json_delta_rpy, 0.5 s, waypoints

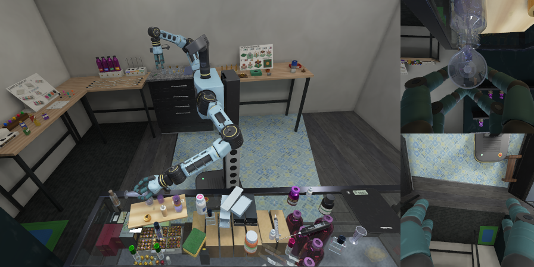R 352 -317 1337, 0 0 -100, 0 100 0, 112, tips 19 -66 131, 19 66 131, -19 66 131, -19 -66 131. L 463 574 1016, 91 -7 -42, 8 100 0, 34, tips 19 25 131, 19 -25 131, -19 -6 130, -19 6 130. Base. Camera 161 1226 1786, -3 -81 -59, -99 9 -8

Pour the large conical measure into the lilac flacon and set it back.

{"right": {"position": {"x": 0.2, "y": -0.1, "z": -0.1}}, "left": {"position": {"x": -6.0, "y": -0.4, "z": 2.0}, "rotation": {"roll": -0.3, "pitch": -6.4, "yaw": 0.1}, "grip": 0.16, "thumb": {"thumb_x": 0.0, "thumb_y": -5.6, "thumb_z": -1.3}, "index": {"index_x": 0.0, "index_y": 9.6, "index_z": -2.7}, "middle": {"middle_x": 0.0, "middle_y": 6.6, "middle_z": -3.1}, "ring": {"ring_x": 0.0, "ring_y": -6.7, "ring_z": -3.2}}, "base": {"forward": -0.1, "left": 0.0, "turn_left": 0.0}}
